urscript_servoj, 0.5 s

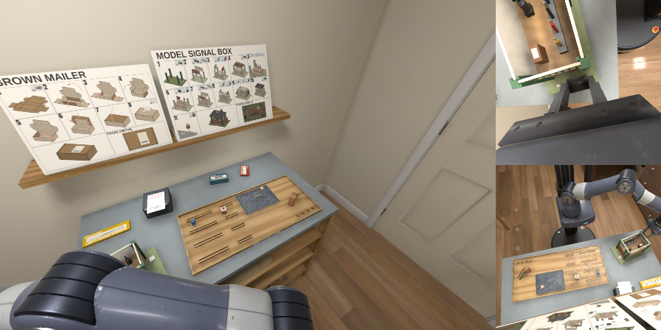R joints -59 68 39 -14 88 141, 406 470 96, 7 -35 -93, -98 -18 0, 38. Torso joints 516. Base. Camera 16 113 755, 68 -39 -62, -50 -87 0
servoj([-1.0268, 1.1877, 0.6891, -0.2405, 1.5377, 2.4579])
rq_move(167)
set_torso([0.516])
set_base([0.000, 0.000, 0.0000])

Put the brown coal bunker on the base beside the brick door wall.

servoj([-1.0267, 1.2466, 0.7013, -0.2416, 1.4641, 2.4742])
rq_move(185)
set_base([0.000, 0.000, 0.0001])
